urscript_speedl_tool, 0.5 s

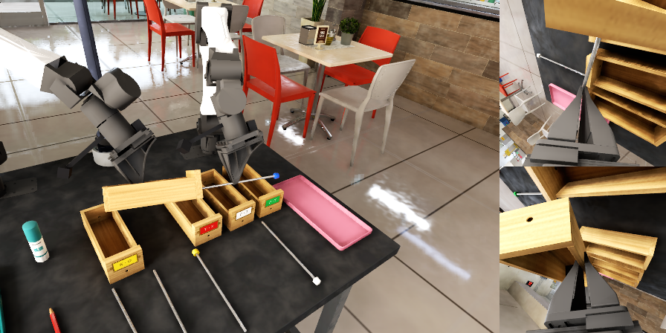R -200 453 556, 65 72 -23, -37 57 74, 6. L 4 455 612, 40 85 -35, -38 50 78, 3. Camera 1402, 5 56 83, 100 -9 0

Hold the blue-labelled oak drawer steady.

speedl(in_tool([-0.002, 0.001, 0.000, 0.00, -0.01, 0.00]), a=5) # right
rq_move(255) # right
speedl(in_tool([0.011, 0.001, -0.003, 0.00, 0.02, 0.00]), a=5) # left
rq_move(255) # left
